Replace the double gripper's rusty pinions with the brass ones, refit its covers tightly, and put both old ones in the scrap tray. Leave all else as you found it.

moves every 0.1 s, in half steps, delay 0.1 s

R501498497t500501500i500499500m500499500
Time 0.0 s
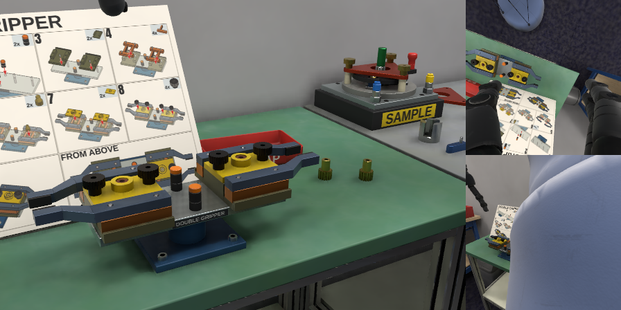C522 R455509367499600499428499431152t500408677i515590678m485590678e554424415

R505500511500496500500t500509500i500491500m500491500e507494501
R509502531502488499500t500512500i500488500m500488500e521478501
R515510551502480499500t500511500i500489500m500489500e536466504
R518526562500476500500t500509499i500490499m500490499e547460508
R519550564500474500500t500507500i500489500m500489500e540478520
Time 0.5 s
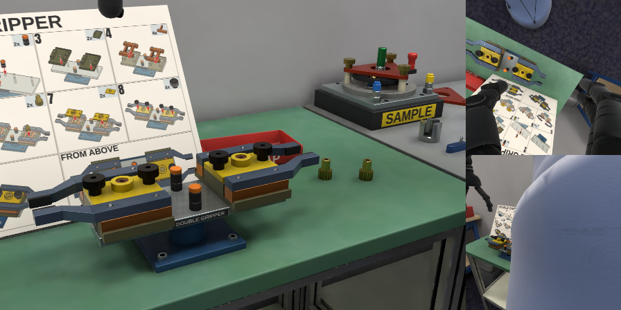C522 R458513377500600500438500422132t500422677i515576679m485576679e562417415

R517570556500472500500t500506500i500489500m500489500e519508542
R512586541498472501500t500506500i500489500m500489500e500532552
R508598529498472501500t500507500i500489500m500489500e489540548
R506594517501472502500t500507500i500489500m500489500e481550546
R505580504501472502500t500508500i500489500m500489500e476548537
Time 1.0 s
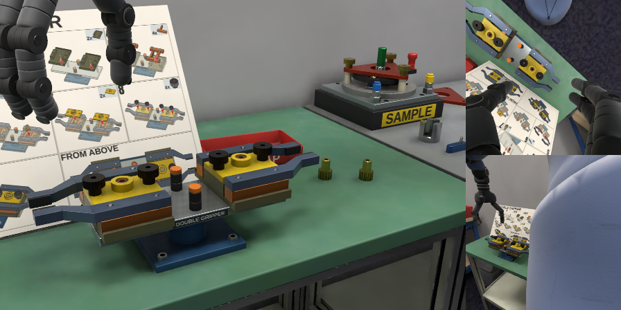C522 R461536388500600500461500408105t500432677i515559678m485559678e562424426

R502564499500478500500t500508500i500488500m500488500
R501550497500486500500t500509500i500488500m500488500
R501530497501494502500t500509500i500488500m500488500
R501510497t500509500i500488500m500488500
R501500497t500509500i500489500m500489500
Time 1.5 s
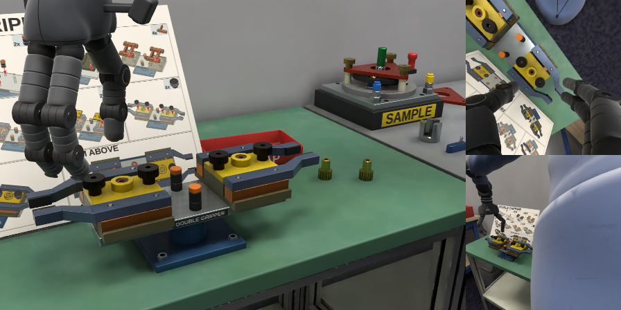C522 R461548388500600500472500404078t500443677i515544678m485544678e559430430

Rt500510500i500495500m500495500
R501498497t500511500i500495500m500495500
Rt500512500
Rt500501500i500498500m500498500
R500496496t500510498i500491498m500491498
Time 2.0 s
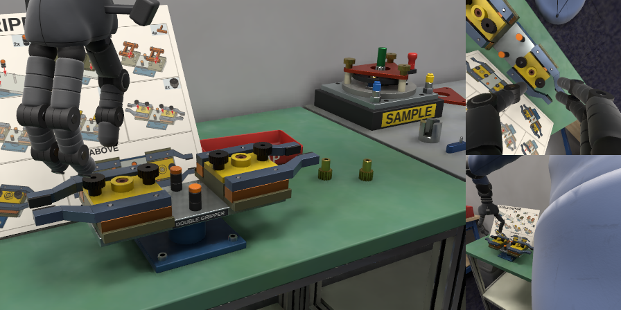C522 R461548388500600500472500404054t500459677i515535678m485535678e559430430

Rt500505500i500500499m500500499
R500496496t500512497i500493498m500493498
Rt500501501i500504501m500504501
R501498497t500499500
R502500499t500502501i500498501m500498501
R502502504
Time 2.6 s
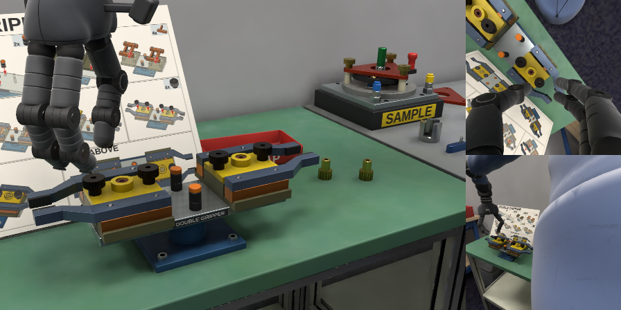C522 R461548388500600500472500404044t500465676i515533678m485533678e559430430

R500506509
R500510509t500504500i500495500m500495500
R499514507t500504500i500495500m500495500
R500518504t500504500i500495500m500495500
R501522502t500504500i500495500m500495500
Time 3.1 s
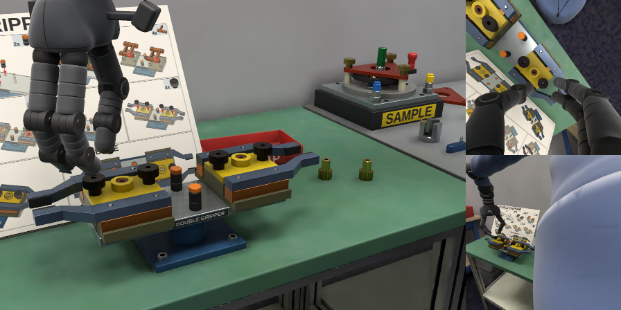C522 R461551391500600500472500404031t500472676i515526678m485526678e559432432

R502524499t500504500i500495500m500495500
R501524497t500504500i500495500m500495500
R501518497t500504500i500495500m500495500e491510500
R501512497t500504500i500495500m500495500
Rt500504500i500495500m500495500
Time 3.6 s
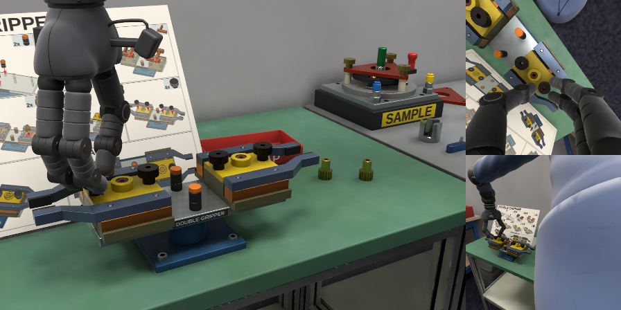C522 R461557391500600500472500404019t500477676i515519678m485519678e557435433

Rt500504500i500495500m500501500
Rt500499500i500499500m500501500
Rt500509497i500493497m500492497
Rt500515494i500488495m500485495
R501500497500496500500t500517493i500487494m500484494
R499498498500478500500t500516493i500488495
R499498498500458500500
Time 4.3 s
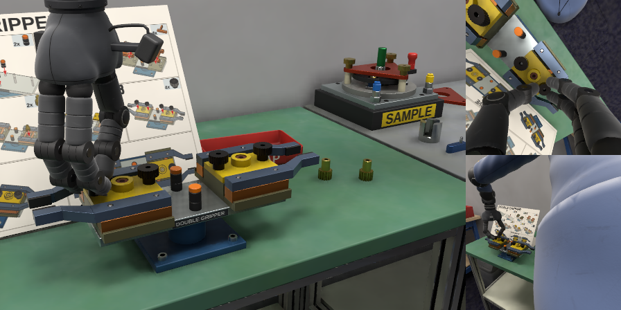C522 R461558391500600500475500403012t500481676i515514677m485517678e557434433

R498498496500436500500i500489496e499480476
R498498496500420500500t500518492i500487495m500483494
R498498496500416500500t500521491i500485494m500482493
R498498496500424500500t500523489i500484493m500480492e499478467
R498498496500456500500
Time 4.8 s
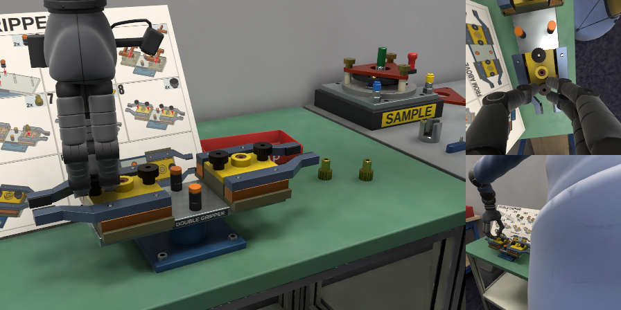C522 R461558391500600499540500408011t500481676i515513677m485516678e558427426

R500498496500486500500
Rm500481492
hold
Rt500516493i500488495m500487495
Rt500505498i500497499m500496499
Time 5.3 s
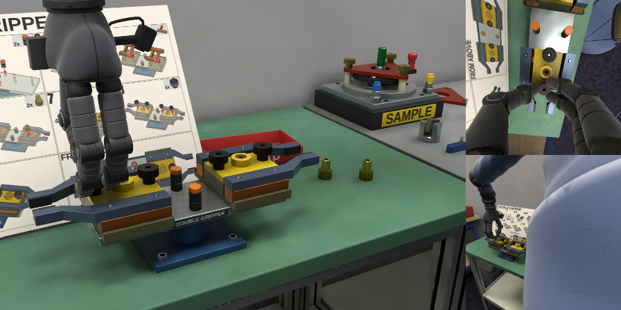C522 R461558391500600499551499414011t500481676i515514677m485516678e559427425

R500498496502502499500t500499500i500501500m500501500
Rt500498500i500503500m500502500
R501498497500512500500t500497500i500504500m500503500
R501496497501548502500t500497500i500504500m500503500
R501496497503584501500i500503500m500503500
R502500499502598499500e490538532
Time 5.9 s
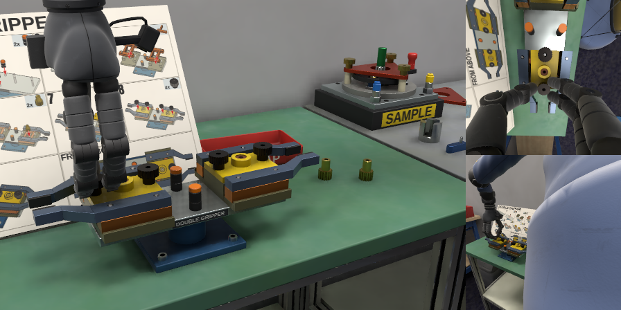C522 R461557391499600500527500404020t500476676i515518677m485520678e558430429

R502502499500592500500t500501500i500504500m500502500
R501500497500558500500t500501500m500502500
R501498497500520500500t500500501
Rt500499500
R501498497t500499500i500501501m500501500
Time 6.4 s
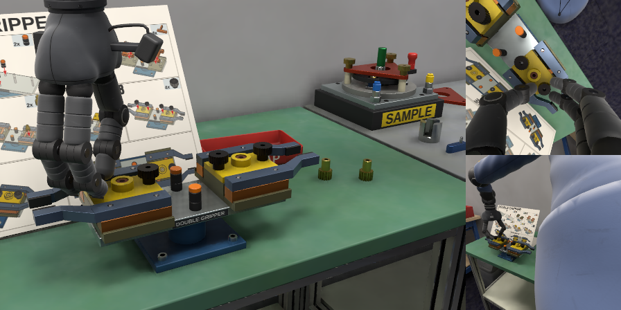C522 R461558391500600500474499404023t500476677i515522677m485522678e557435434

Rt500504500i500497501m500496500
Rm500495500
Rt500504500i500495500
Rt500501500i500494500m500495500
Ri500494500m500499500
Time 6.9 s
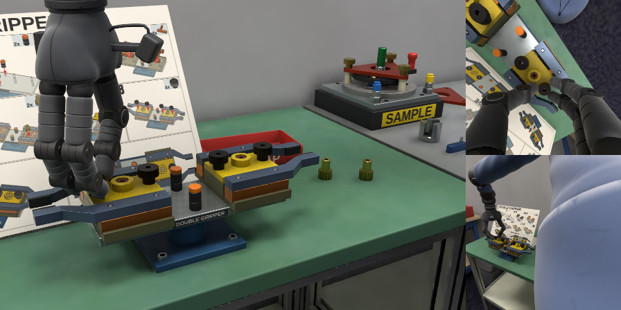C522 R461558391500600500474500403017t500479677i515519678m485519678e557435434

Ri500494500
Rt500505498i500497498m500496498
Rt500514495i500491496m500489496
R501498497500496500500t500519492i500487494m500485494
R499498498500472500500m500486495e497488486
R499498498500444500500
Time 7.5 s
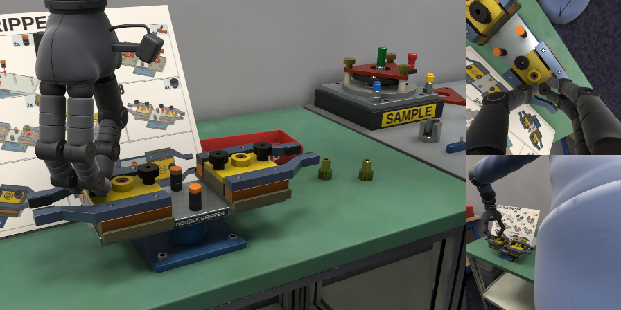C522 R461558391500600499482499402012t500481676i515515678m485517678e557434433

R498496496500430500500t500517493i500486495m500486495
R498498496500426500500t500520491i500484493m500484494
R498498496500428500500t500522490i500483493m500482493e500476469
R500498496500434500500t500523489i500482492m500482493
R500498496500460500500
